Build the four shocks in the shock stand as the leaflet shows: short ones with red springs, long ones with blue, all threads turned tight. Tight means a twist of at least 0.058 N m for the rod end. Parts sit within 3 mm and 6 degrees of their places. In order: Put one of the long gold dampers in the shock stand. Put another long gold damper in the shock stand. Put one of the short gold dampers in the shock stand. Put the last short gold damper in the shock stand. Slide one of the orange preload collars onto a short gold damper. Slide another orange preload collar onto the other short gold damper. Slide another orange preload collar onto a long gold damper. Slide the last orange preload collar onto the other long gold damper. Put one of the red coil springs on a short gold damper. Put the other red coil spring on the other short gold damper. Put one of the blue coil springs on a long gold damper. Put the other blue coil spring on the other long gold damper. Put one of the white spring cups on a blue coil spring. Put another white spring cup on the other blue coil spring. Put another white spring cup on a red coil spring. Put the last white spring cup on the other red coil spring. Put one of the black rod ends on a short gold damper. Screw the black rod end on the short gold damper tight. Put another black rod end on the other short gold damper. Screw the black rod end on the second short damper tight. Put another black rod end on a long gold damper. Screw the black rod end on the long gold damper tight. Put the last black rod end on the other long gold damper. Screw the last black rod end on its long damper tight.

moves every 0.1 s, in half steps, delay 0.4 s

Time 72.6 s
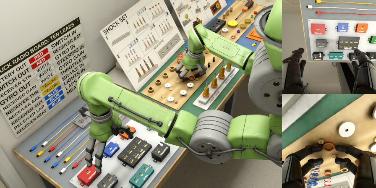C543 R536726515490597524408500462025t518480630i518521630m482520631r482479631e600667449 L462689392500600500561500580126t518574647i518426647m482426647r482574647e532646365

Ri500496498m500496498r500503498
Rt500503499i500495499m500496499r500504499
R502494499t500503500i500495499
R502486499t500504500i500495499m500498500r500503500
R502474499t500504499i500495499m500498500
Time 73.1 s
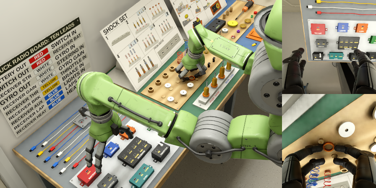C543 R535727515490597524408500462023t518480630i518519629m482516629r482483629e600667449 L462689393500600500561500580126t518574647i518426647m482426647r482574647e532646365

R504464500
R515450502500502500500t500503499i500496499m500500501r500499501
R531438505500506500500
R556434508500510500500
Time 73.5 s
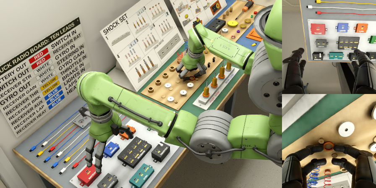C543 R536725515490597524408500462022t518481631i518518630m482513629r482487628e600666449 L462689393500600500561500580126t518574647i518426647m482426647r482574647e532646365

R578436509500514500500
R588440510499516498500t500502499i500497499m500501500
R589442512499516498500m500502500r500499500
R590442513499516498500t500501499i500498499
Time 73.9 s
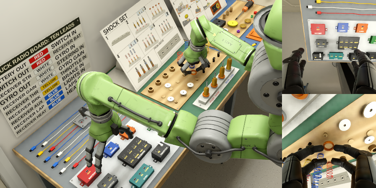C543 R539714515490596524407500464021t518481631i518518631m482513629r482486629e603665448 L462689393500600500561500580126t518574647i518426647m482426647r482574647e532646365

R590442513499518498500m500502501r500498501
R590444513499518498500
R587456513499516498500t500502499i500497499m500499500r500500501
R566490509499512498500i500496498r500501499
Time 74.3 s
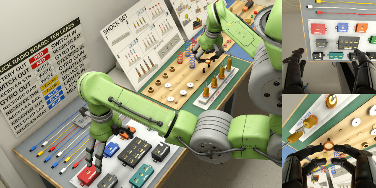C543 R557702518492596525403499474021t518481631i518518631m482514629r482486629e609663444 L463689393500600500561500580126t518574647i518426647m482426647r482574647e532646365

R540520504501508497500t500503499i500495498m500497499r500503499
R517526501r500502499
hold
Ri500496499
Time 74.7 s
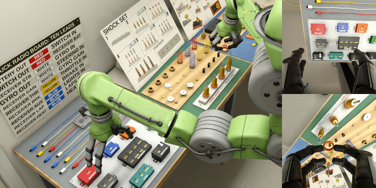C543 R574692521495597525401499485021t518481630i518518631m482514630r482485630e613661442 L462689393500600500561500580126t518574647i518426647m482426647r482574647e532646365

Rm500501500
R503502498t500502499i500497499r500499501
R503524498496500500500m500502501
R502546499492500498500
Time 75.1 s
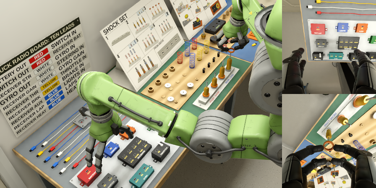C543 R577696521497597526401500487021t518481631i518518631m482512629r482487629e614662441 L462689393500600500561500580126t518574647i518426647m482426647r482574647e532646365

R500554500492500498500
R500548500496500500500i500498499r500499500
R502538499m500501500
R501532497t500501500
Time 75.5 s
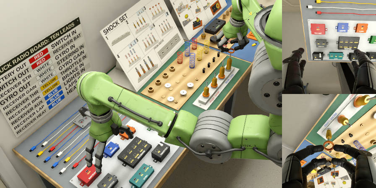C543 R578699521497597524401500487021t518481631i518518631m482513630r482486630e613663442 L463689392500600500561500580126t518574647i518426647m482426647r482574647e532646365

R501536497
R501544497
R502544499t500502499i500497499
R502536499m500499500
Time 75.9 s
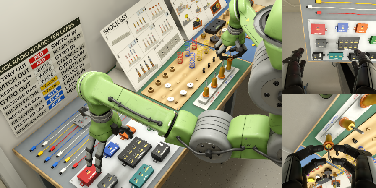C543 R577709521497598521401500487021t518481631i518518631m482514630r482485630e614665441 L462689393500600500561500580126t518574647i518426647m482426647r482574647e532646365

R502520499
hold
hold
hold
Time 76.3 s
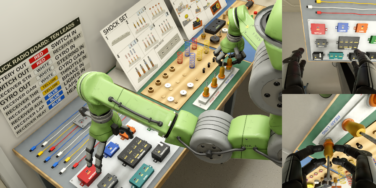C543 R577717521497598521401500487021t518481631i518518631m482515630r482485630e614667440 L462689393500600500561500580126t518574647i518426647m482426647r482574647e532646365

Rt500501499i500498499
Rt500501500i500499500
R502500499t500499500i500501500m500501500
Rt500498500i500502500m500502500r500498500
Rt500497500i500503500m500503500r500497500
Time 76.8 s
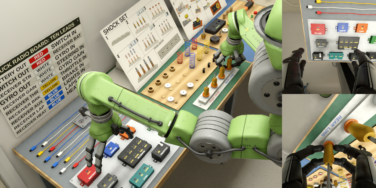C543 R577719521497598521401500487021t518481631i518518631m482514630r482485630e614668440 L462689393500600500561500580126t518574647i518426647m482426647r482574647e532646365

R502494499t500494500i500507500m500509500r500491500
R502474499t500494500m500511500r500490500
R502448499t500496500
R502420499
R497402499498498501500
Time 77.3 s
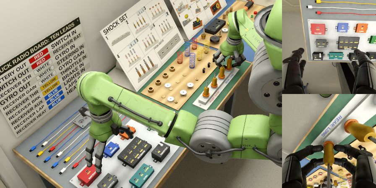C543 R577719521497598521401500487026t518479631i518520631m482516630r482483630e614668440 L462689393500600500561500580126t518574647i518426647m482426647r482574647e532646365

R482398501495486499500
R462408502492472498500
R429436506487450494500
R401466506481432493500
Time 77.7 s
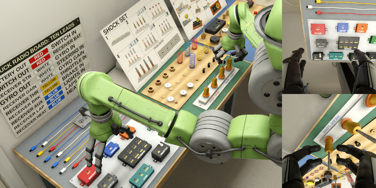C543 R577707521497598521401500487036t518473631i518526631m482526630r482474630e613664442 L462689393500600500561500580126t518574647i518426647m482426647r482574647e532646365

R386492506480422491500
R390504504482424490500
R416514500488440491500
R447520497492460495500
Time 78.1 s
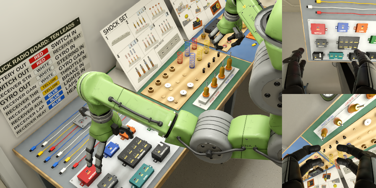C543 R567691522495599513407501462036t518473631i518526631m482526630r482474630e605656454 L463689392500600500561500580126t518574647i518426647m482426647r482574647e532646365

R476516496497480499500
hold
hold
hold
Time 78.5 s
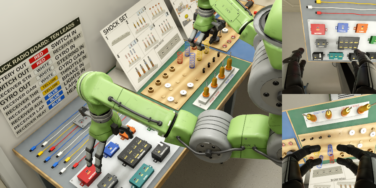C543 R547693522500600500435500424036t518474631i518526631m482526630r482474630e594649463 L462689393500600500561500579126t518574647i518426647m482426647r482574647e532646365

Ri500501500m500500501r500500501
Rt500495505i500506505m500505506r500495506
Rt500483513i500521514m500520515r500480515
Rt500467516i500537516m500536516r500463516
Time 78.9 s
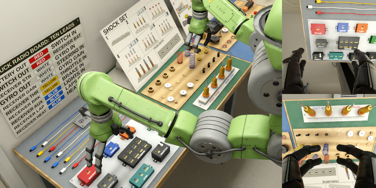C543 R545694521500600500439500421036t518474631i518526631m482526630r482474630e593649464 L463689392500600500561500580126t518574647i518426647m482426647r482574647e532646365

Rt500461509i500540509m500540509r500460509
Rt500472503m500527502r500473502
Rt500484499i500513499m500513499r500487499
Rt500494499
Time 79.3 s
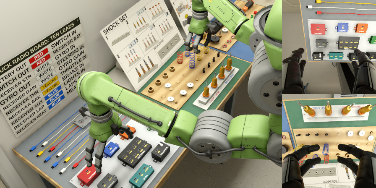C543 R545695522500600500439500421061t519462641i518539641m482539641r482461641e593649464 L462689393500600500561500580126t518574647i518426647m482426647r482574647e532646365

hold
Rt500504500i500497500m500497500r500503500
Rt500510500i500491500m500491500r500509500
Rt500512500i500489500m500488500r500512500
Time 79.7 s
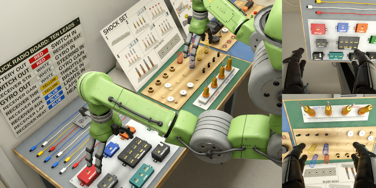C543 R545695522500600500439500421126t519426647i518574647m482574647r482426647e593649464 L462689393500600500561500580126t518574647i518426647m482426647r482574647e532646365

Rt500510500i500489500m500489500r500511500
Rt500507500i500489500m500489500r500511500
Rt500505500i500489500m500489500r500511500
Rt500505500i500489500m500489500r500511500
Rt500506500i500489500m500489500r500511500
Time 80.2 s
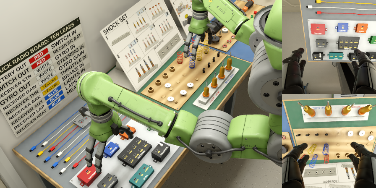C543 R545695522500600500439500421108t519438647i518563647m482562647r482438647e593649464 L462689393500600500561500580126t518574647i518426647m482426647r482574647e532646365

Rt500507500i500489500m500489500r500511500
Rt500508500i500489500m500489500r500511500 B499494500
Rt500508500i500489500m500488500r500511500 B497482500
Rt500509500i500488500m500488500r500512500 B494467500
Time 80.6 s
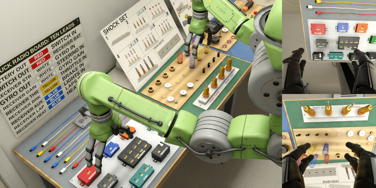C543 R545695522500600500439500421088t519446647i518549647m482549647r482451647e593649464 L462689393500600500561500580126t518574647i518426647m482426647r482574647e532646365

Rt500509500i500488500m500488500r500512500 B491455500
Rt500509500i500494500m500495500r500505500 B490447499
Rt500511500i500494500m500495500r500506500 B489443499
Rt500512500 B489443499
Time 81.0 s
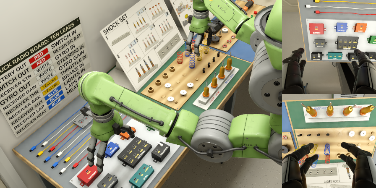C543 R548694525500600500439500421065t519456647i518536647m482535647r482464647e598650468 L466690396501600501561499580126t518574647i518426647m482426647r482574647e537646370

Rt500505499i500490498m500490498r500510498 B490449500
Rt500502500i500498500m500498500r500502500 B492458500
Rt500502500 B495471500
Rt500503500 B497485500
